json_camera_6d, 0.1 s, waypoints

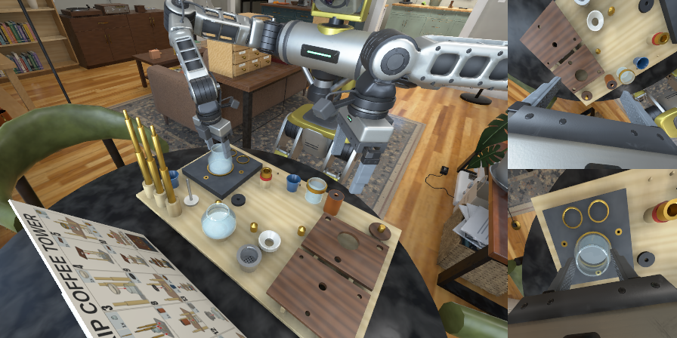R -112 -61 750, 8 67 74, 79 41 -46, 64. L 186 -5 472, -4 77 64, -2 -64 77, 110. Base. Camera 1296, 4 -77 -64
{"right": {"position": [-0.112, -0.061, 0.750], "rotation": [0.613, -0.618, 0.493, 0.786, 0.413, -0.459], "gripper": 0.064}, "left": {"position": [0.186, -0.005, 0.472], "rotation": [-0.999, -0.014, -0.042, -0.024, -0.639, 0.769], "gripper": 0.110}, "base": [0.000, 0.000, 0.000]}

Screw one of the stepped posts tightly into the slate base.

{"right": {"position": [-0.113, -0.081, 0.731], "rotation": [0.613, -0.618, 0.493, 0.786, 0.413, -0.460], "gripper": 0.065}, "left": {"position": [0.185, -0.005, 0.472], "rotation": [-0.999, -0.016, -0.037, -0.019, -0.638, 0.770], "gripper": 0.110}, "base": [0.000, 0.000, 0.000]}
